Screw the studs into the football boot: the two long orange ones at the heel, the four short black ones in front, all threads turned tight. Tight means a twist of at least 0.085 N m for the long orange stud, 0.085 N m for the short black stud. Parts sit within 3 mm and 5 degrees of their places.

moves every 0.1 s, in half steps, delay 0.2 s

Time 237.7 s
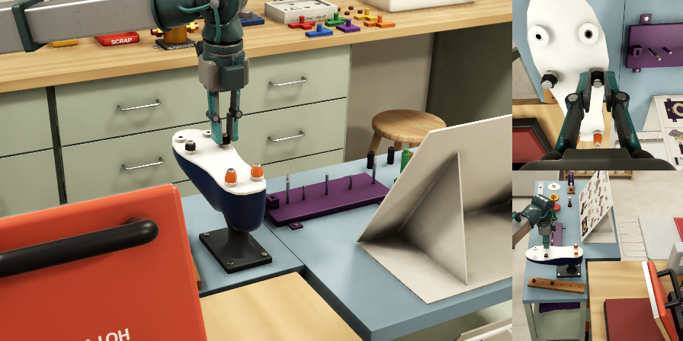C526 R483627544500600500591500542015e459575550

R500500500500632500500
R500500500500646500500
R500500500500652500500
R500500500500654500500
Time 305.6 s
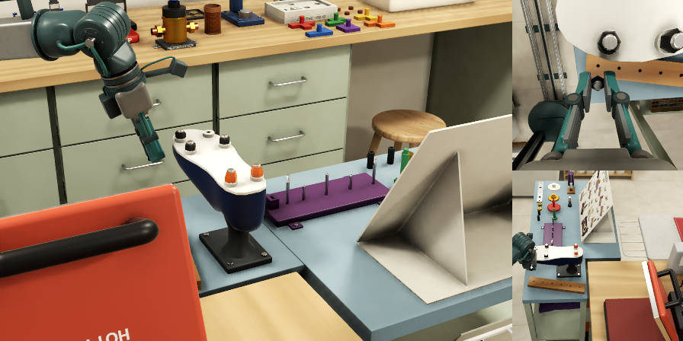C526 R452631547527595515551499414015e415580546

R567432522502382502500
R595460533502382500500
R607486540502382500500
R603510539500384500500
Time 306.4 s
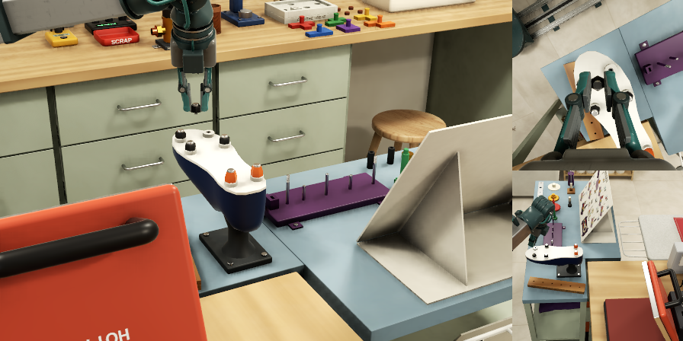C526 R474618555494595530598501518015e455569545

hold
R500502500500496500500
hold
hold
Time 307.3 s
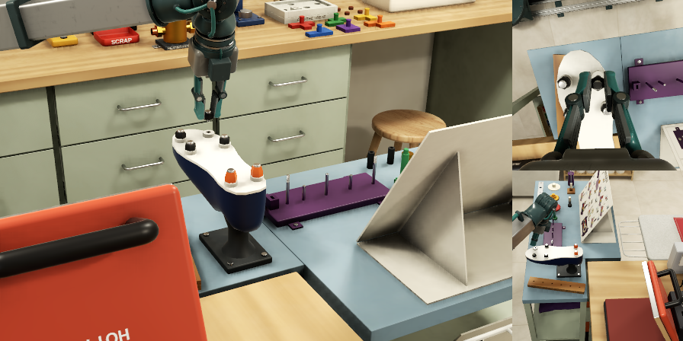C526 R476621556489595529593500536015e458572546

R500516500
R500516500
R500516500
R500516500
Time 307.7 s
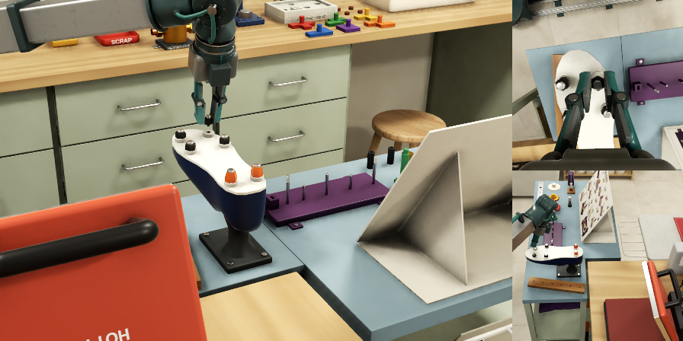C526 R476623556489595529594500535015e458574545

R500514500
R500512500
R500512500
R500512500
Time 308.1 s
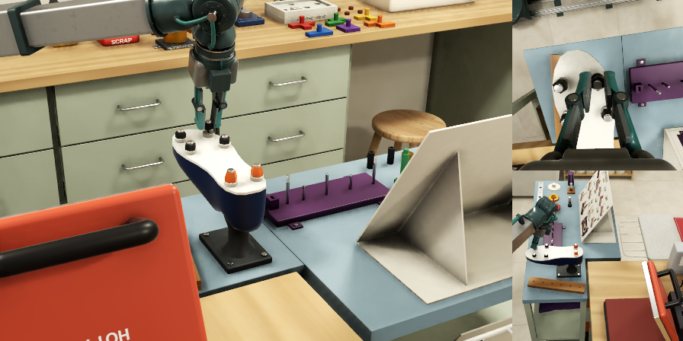C526 R476625556489595529594500535015e458576546

hold
R500500500
hold
hold
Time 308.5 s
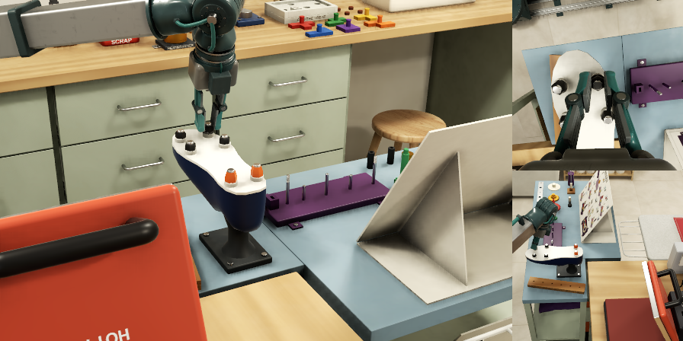C526 R476626556489595529594500535015e458577546

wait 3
R500500500500526500500
R500500500500556500500
R502500500500592500500
R502500500498616500500
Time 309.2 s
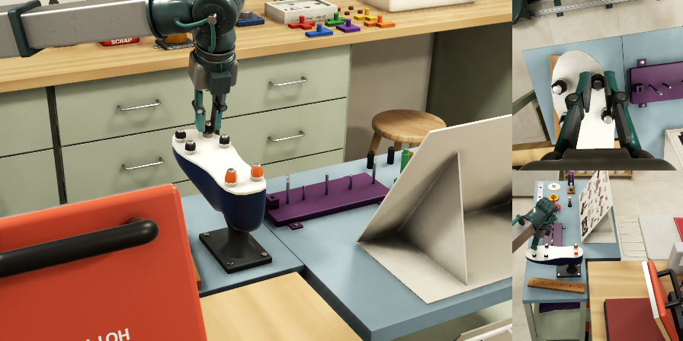C526 R476626556490595529595500530015e457576545

R502500500498632500500
R502500500498640500500
R502500498500642500500
R502500498500642498500
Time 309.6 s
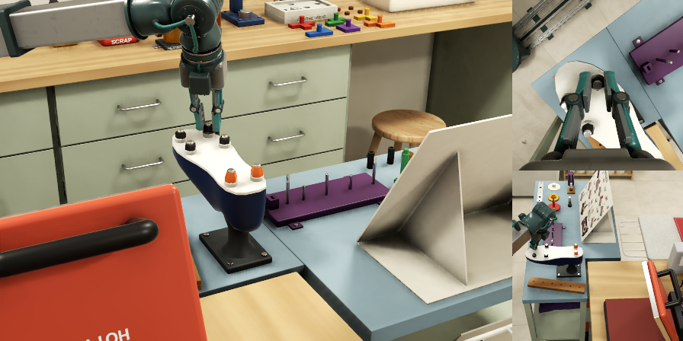C526 R476626556509595529596500471016e446577547

R502500498500642498500
R500500498500642498500
R500500498500642498500
R500500498500642498500
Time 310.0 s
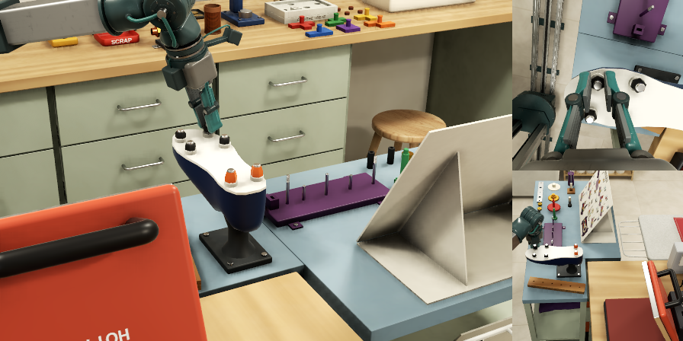C526 R476626556527595514549499413016e437577555

R500500498500642498500
R500500498500642498500
R500500498500642498500
R500500498500642498500
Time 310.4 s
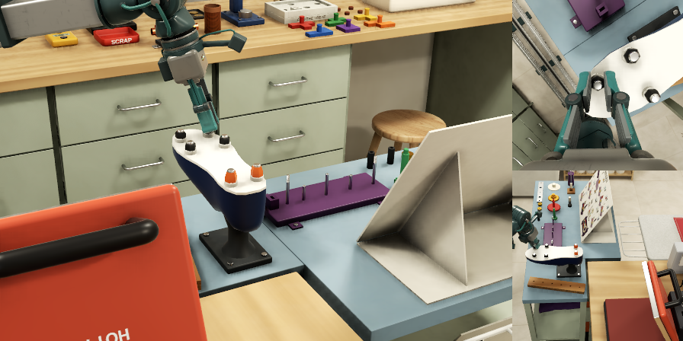C526 R476626556529595491476499403015e436577566

R500500498500642498500
R500500500500642496500
R500500500500642496500
R500500500500642498500
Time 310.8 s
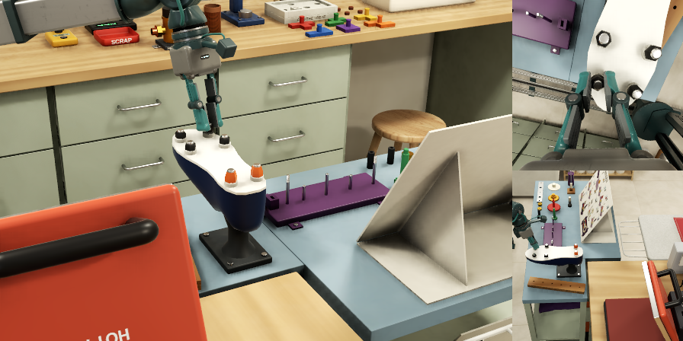C526 R476626555515595473416499446015e444577574

R500500500500642498500
R500500500498642498500
R500500500498642498500
R500500500498636498500
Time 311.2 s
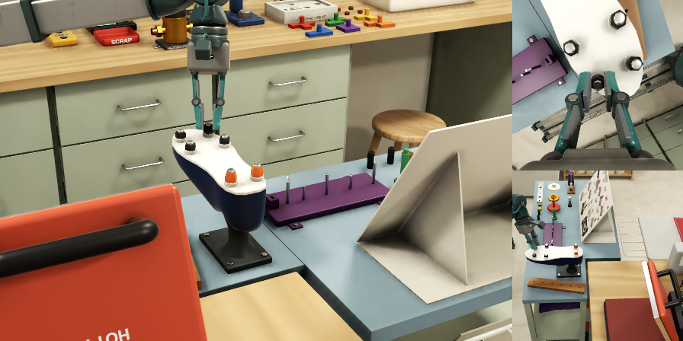C526 R476626555493595470402499519015e457577575

R500500500500600498500
R500500500500560500500
hold
hold
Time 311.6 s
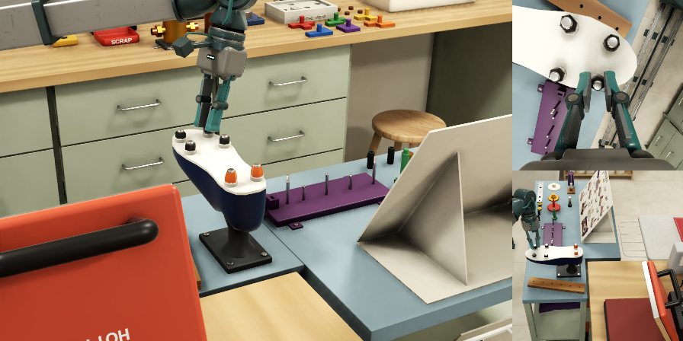C526 R476626555476595480435500576015e465577570

hold
hold
R502500500500500500510
hold
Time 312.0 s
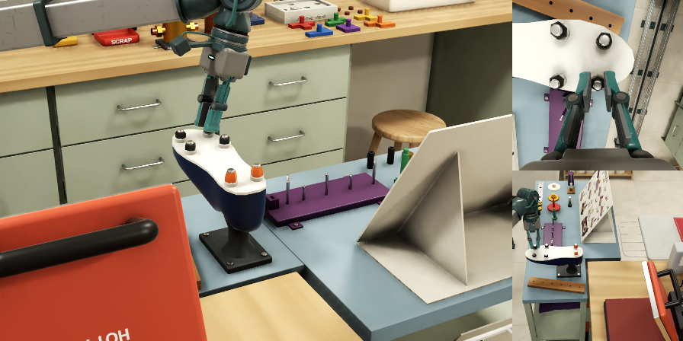C526 R476626555475595482440500580015e466577569

hold
hold
hold
hold
R498500500500496500500
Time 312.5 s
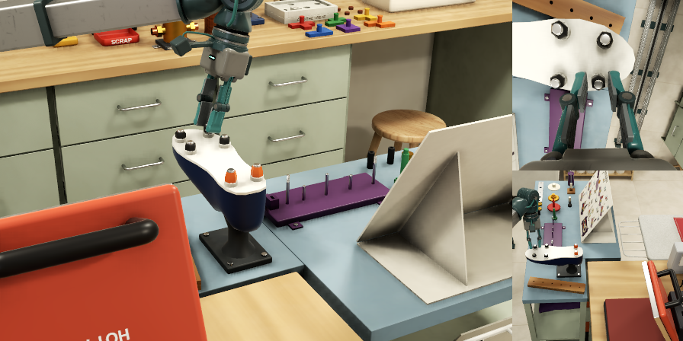C526 R476626555475595481440500580026e466576569

R498500500500472498500
R498500502502444498500
R496500502506406496500
R496502504510376494500
R496502502516356495500
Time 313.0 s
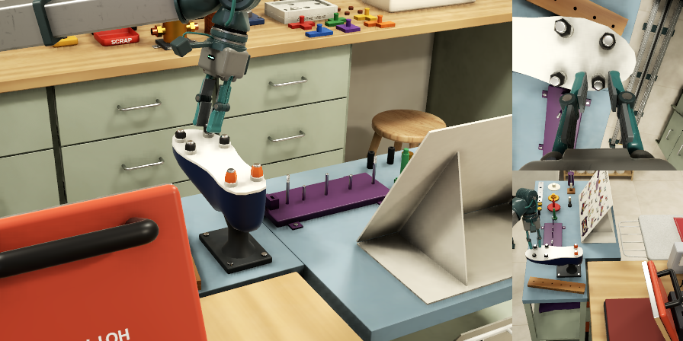C526 R476626555479595478428500569026e463576571

R498500502520348495500
R500500498522346499500
R500500498524346505500
R502500498522344509500
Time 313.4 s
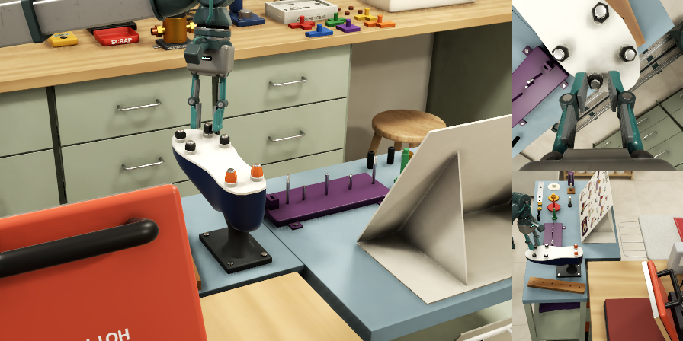C526 R475626556498598478400499502026e451576571

R502500498520344513500
R504502500515344517500
R504502498511344518500
R504502500507344516500
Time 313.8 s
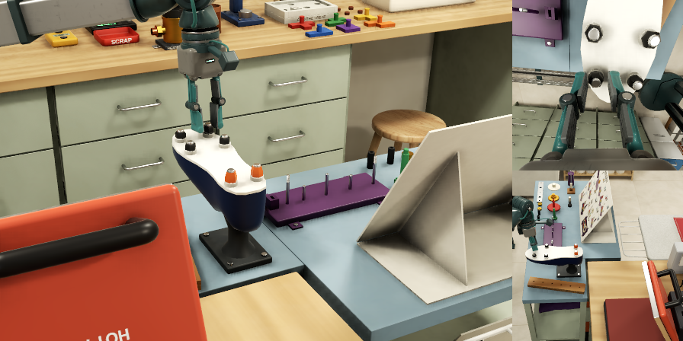C526 R475626556506600493431499428026e448575563

R502500500504344512500
R500500500502346508500
R500500500500344504500
R500500500500344502500
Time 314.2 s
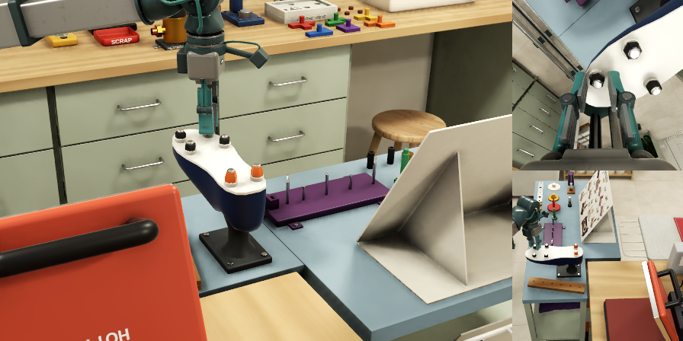C526 R476627555501600499507499400026e452575560

R500500500500344500500
R500500502500344500500
R500500500500344500500
R500500500500344500500
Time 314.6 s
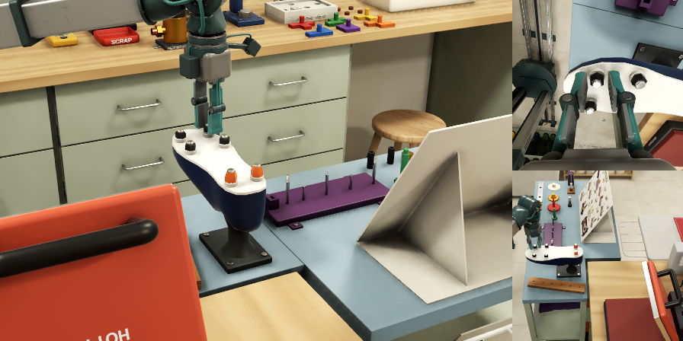C526 R476627555500600500579500438026e452575560

R500500500500344500500
R500500500500346500500
R500500500500346500500
R500500500500344500500
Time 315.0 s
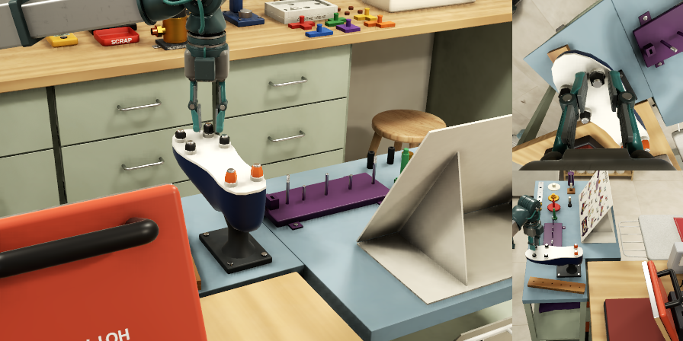C526 R476627555500600500599500517026e452575560

R500500500500352500500
R500500500500390500500
R500500500500436500500
hold
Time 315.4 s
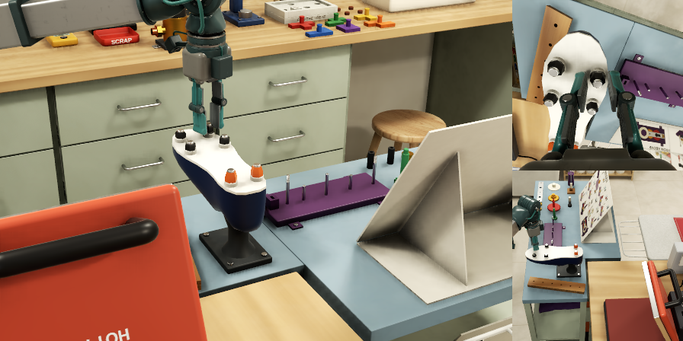C526 R476627555500600500556500583026e452575560

hold
hold
hold
R500500500500500500474
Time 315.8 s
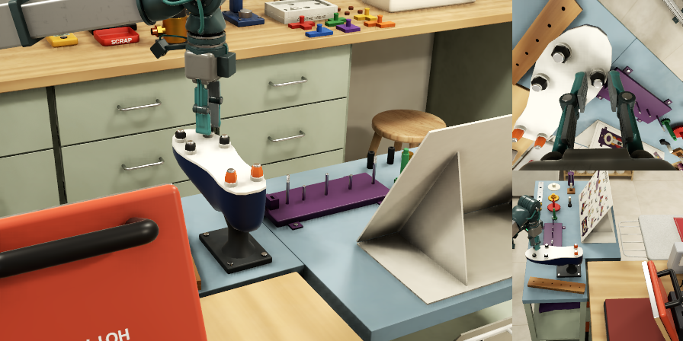C526 R476627555500600500539500592026e452575560

hold
hold
hold
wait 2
R500500500500504500500
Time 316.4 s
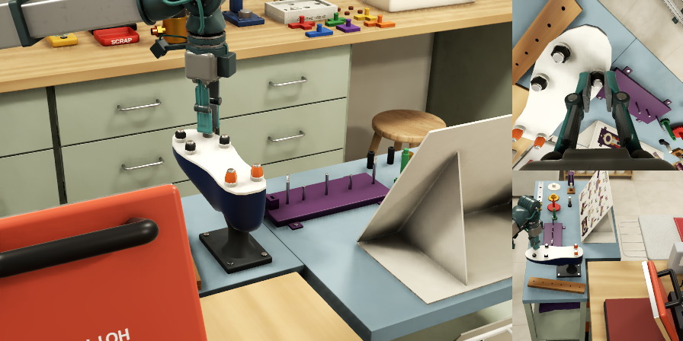C526 R476627556500600500539500592016e452575560

R500500500500528500500
R500498500500556500500
R500498500500592500500
R500500500500620500500
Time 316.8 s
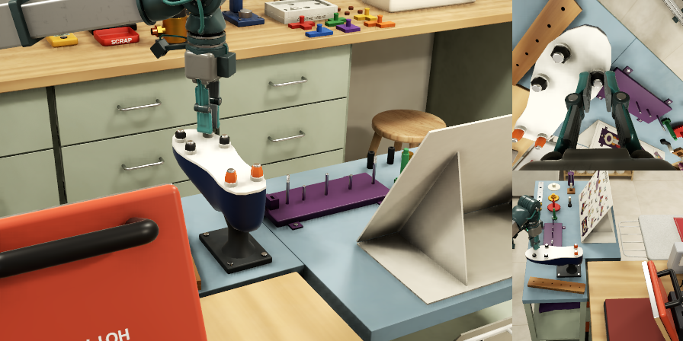C526 R476627556500600500545500589015e452575560

R500500500500638500500
R500498500500646500500
R500500500500648500500
R500500500500648500500
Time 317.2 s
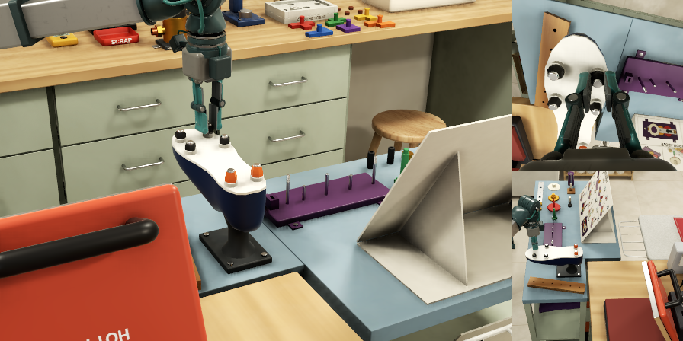C526 R476627555500600500588500547015e452575560

R500500500500648500500
R500498500500650500500
R500500500500650500500
R500500500500650500500
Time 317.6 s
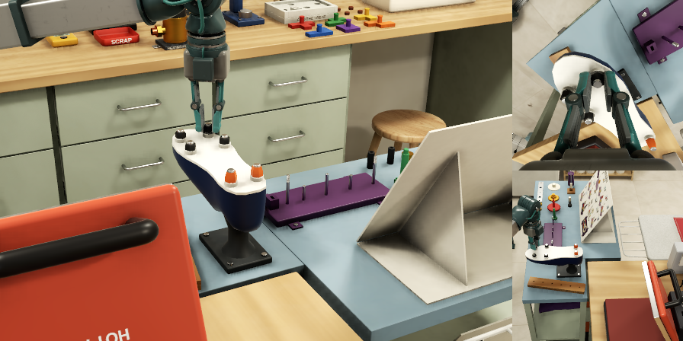C526 R476627555500600500595500470015e452575560

R500500500500650500500
R502498500500648500500
R502500500500648500500
R502500500500650500500
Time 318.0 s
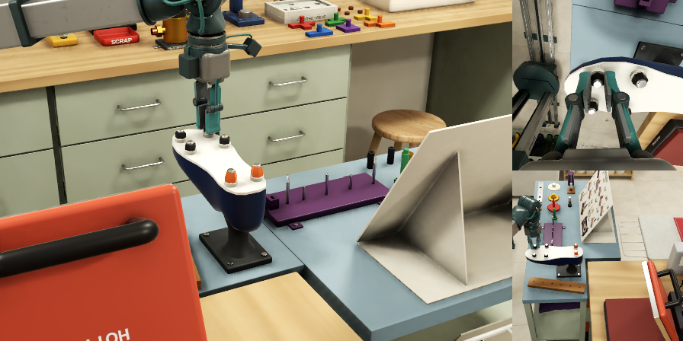C526 R476627556500600500545500411015e452575560

R502500500500650500500
R502498500500650500500
R502500500498650500500
R500500500498650500500
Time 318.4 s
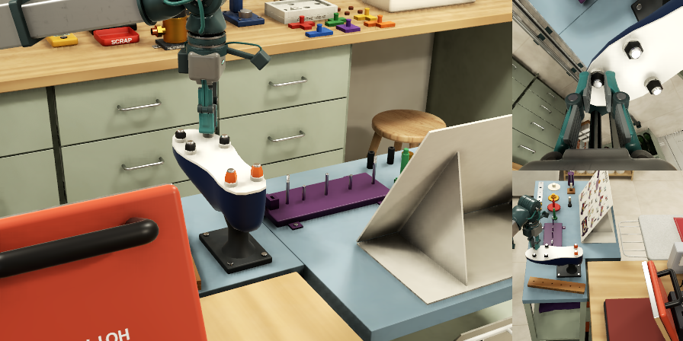C526 R476627556499600500467500405015e452575560

R500500500498650500500
R500500500498650500500
R500500500500648500500
R500500500500648498500
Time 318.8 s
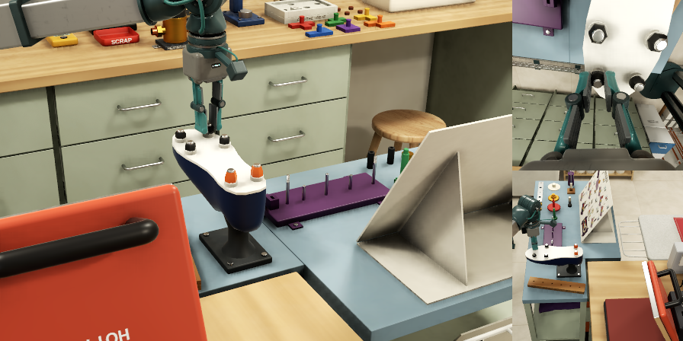C526 R476627556499600500409499458015e452575560

R500500500500648500500
R500498500498650500500
R500500500498650500500
R500500500498650500500
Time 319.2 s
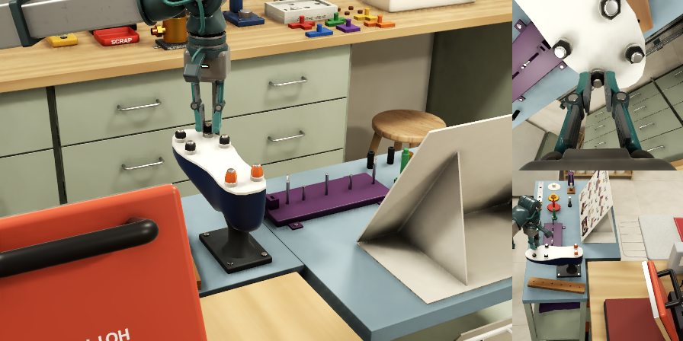C526 R476627556500600500406500535015e452575560

R500500500498650500500
R500498500500642500500
R500498500500606500500
hold
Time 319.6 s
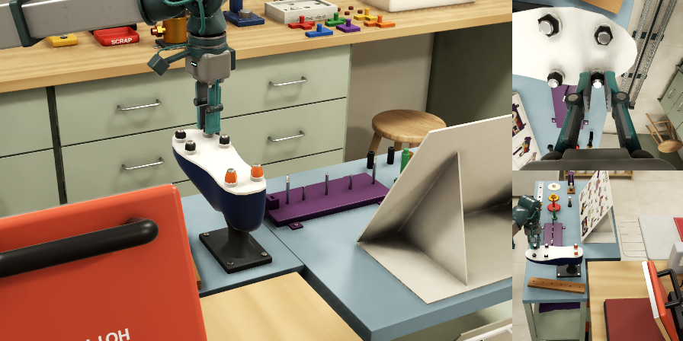C526 R476627556500600500460500591015e452575560

hold
hold
hold
hold
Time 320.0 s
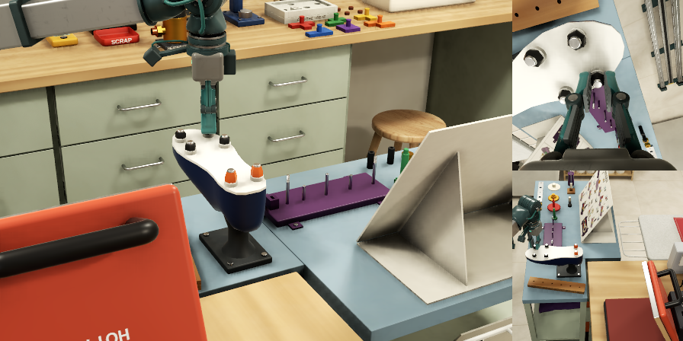C526 R476627556500600500494500600015e452575560

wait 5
R500496500500500500510
hold
hold
hold
R500502500
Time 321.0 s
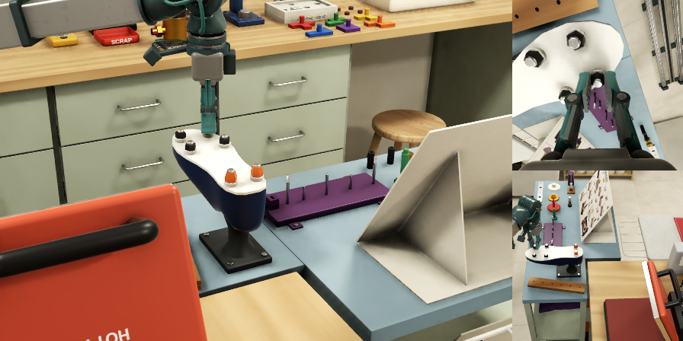C526 R476626556500600500495500600024e452574560

hold
R500502500500486500500
R500500500500460500500
R500500500500424500500
R500500500500390500500
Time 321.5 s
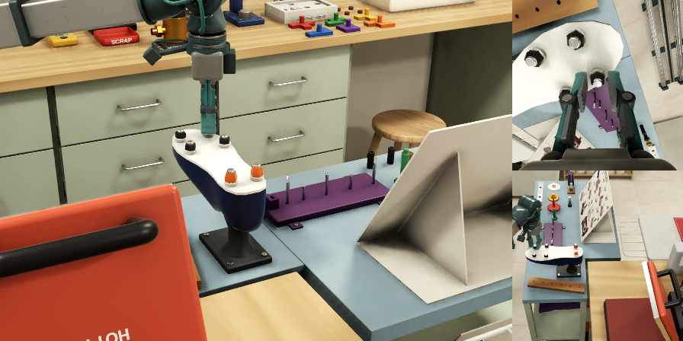C526 R476626556500600500492500600026e452575560

R500500500500366500500
R500500500500352500500
R500500500500346500500
R500500500500344500500
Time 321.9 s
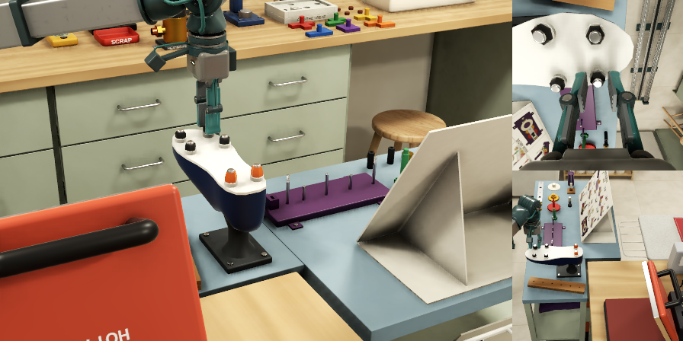C526 R476626556500600500440500580026e452575560

R500500500500344500500
R500500500500346500500
R500500500500346500500
R500500500500344500500
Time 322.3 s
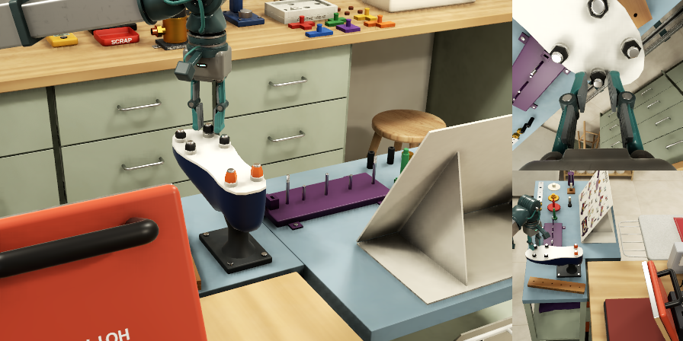C526 R476626556500600500400500509026e452575560

R500500500500344500500
R500500500500344500500
R500500500500344502500
R500500500500344502500
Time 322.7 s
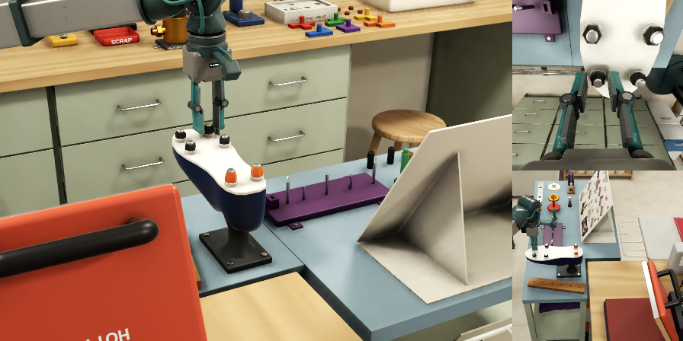C526 R476626556500600500426500433026e452575560

R500500500500344502500
R500500500500344500500
R500500500500344500500
R500500500500344500500
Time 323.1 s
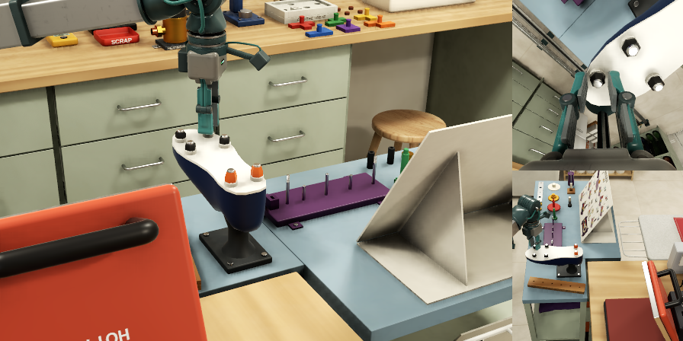C526 R476626556500600500500500400026e452575560

R500500500500344500500
R500500500500344500500
R500500500500344500500
R500500500500344500500
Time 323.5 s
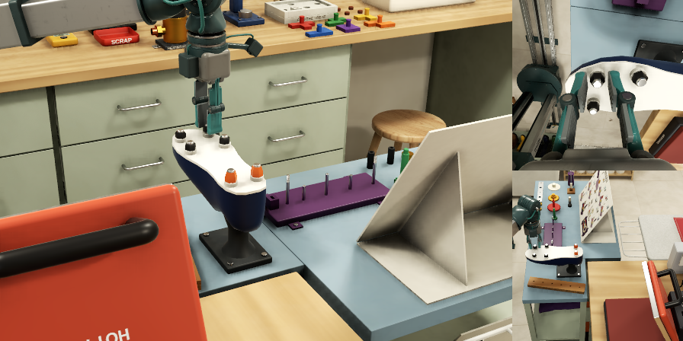C526 R476626556500600500574500433026e452575560

R500500500500344500500
R500500500500344502500
R500500500500370500500
R500500500500414500500
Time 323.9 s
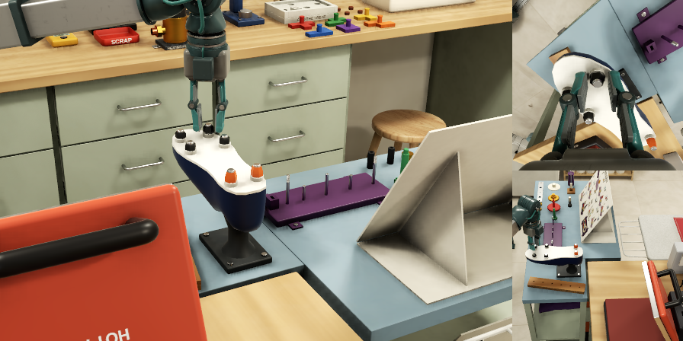C526 R476626556500600500600500509026e452575560

hold
hold
hold
hold
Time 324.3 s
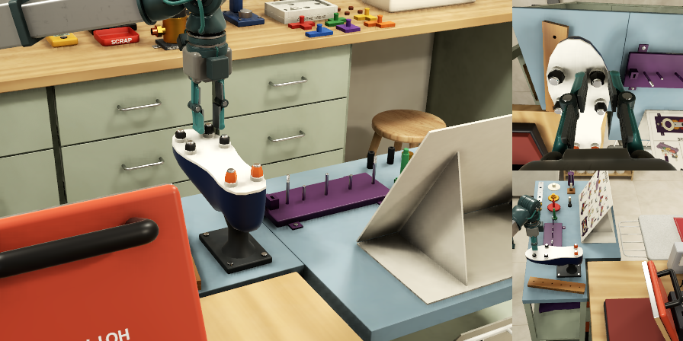C526 R476627556500600500584500554026e452575560

hold
R500500500500500500474
hold
hold
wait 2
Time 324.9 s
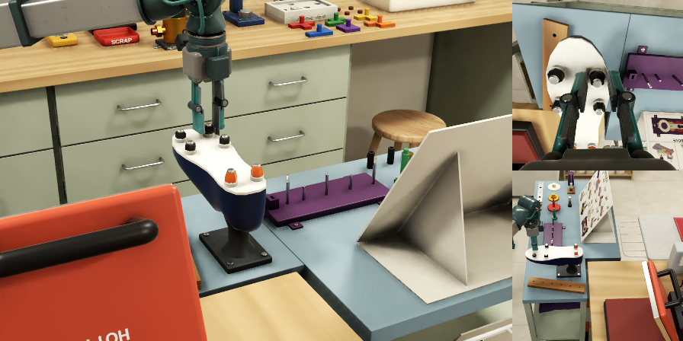C526 R476626556500600500584500554019e452575560

hold
R500500500500514500500
R500500500500540500500
R500500500500576500500
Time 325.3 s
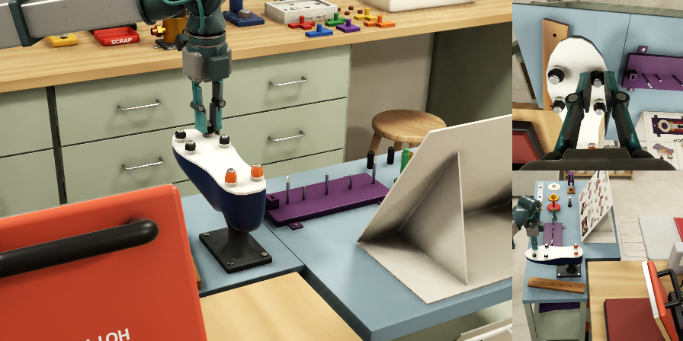C526 R476627555500600500584500553016e452575560

R500500500500610500500
R500500500500634500500
R500500500500648500500
R500500500500654500500
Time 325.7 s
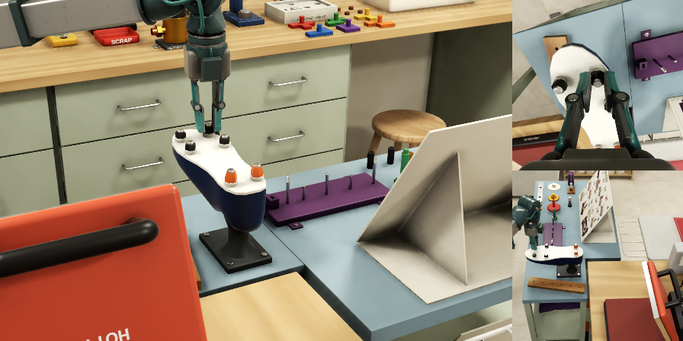C526 R476627555500600500600500508015e452575560

R500500500500656500500
R500500500500656500500
R500500500500656500500
R500500500500656500500
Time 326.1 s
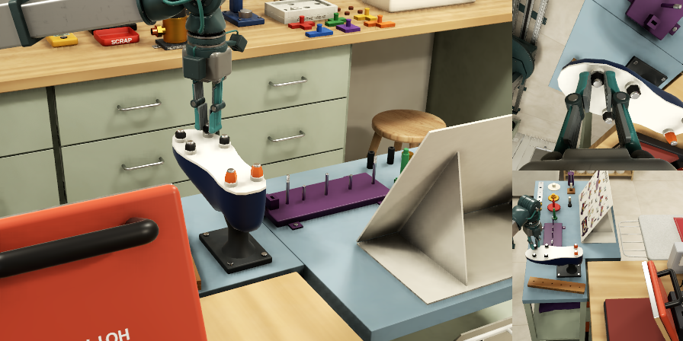C526 R476627555500600500573500432015e452575560

R500500500500656500500
R500500500500656500500
R500500500500656500500
R500500500500656500500
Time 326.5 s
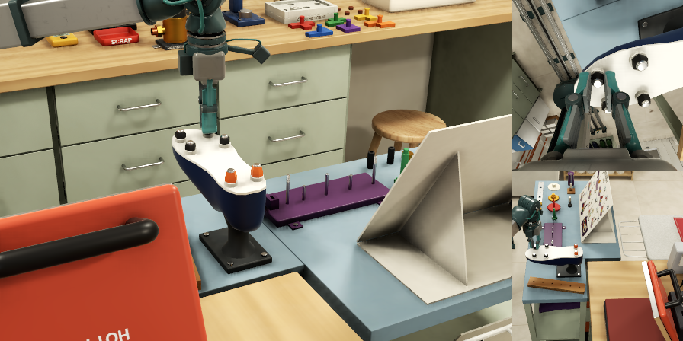C526 R476627556500600500499500400015e452575560

R500500500500656500500
R500500500500656500500
R500500500500656500500
R500500500500656500500
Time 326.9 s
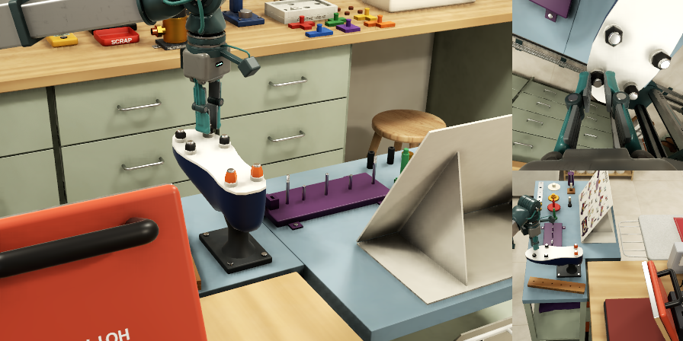C526 R476627556500600500426500433015e452575560

R500500500500656500500
R500500500500656500500
R500500500500656500500
R500500500500656500500
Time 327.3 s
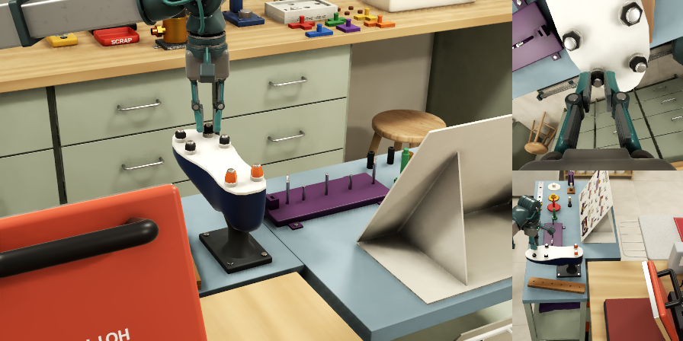C526 R476627556500600500401500510015e452575560

R500500500500654500500
R500500500500656500500
R500500500500656500500
R500500500500632500500
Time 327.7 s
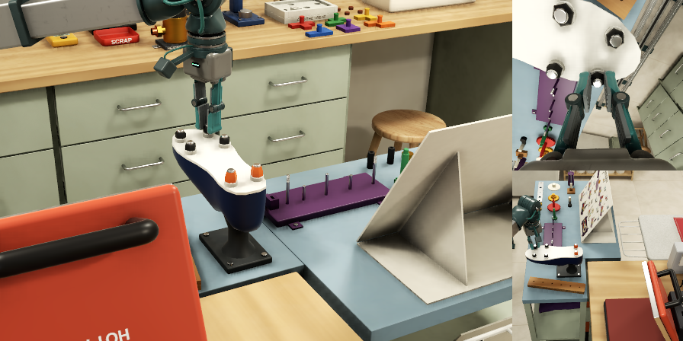C526 R476627556500600500440500580015e452575560

R500500500500586500500
hold
R500500500500516500500
hold
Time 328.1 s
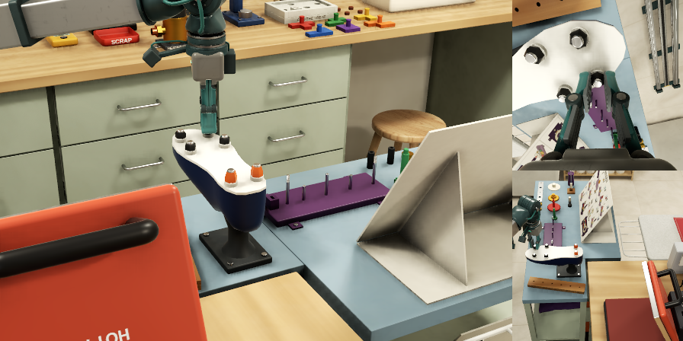C526 R476627556500600500493500600015e452575560

hold
hold
R500500500500500500510
hold
hold
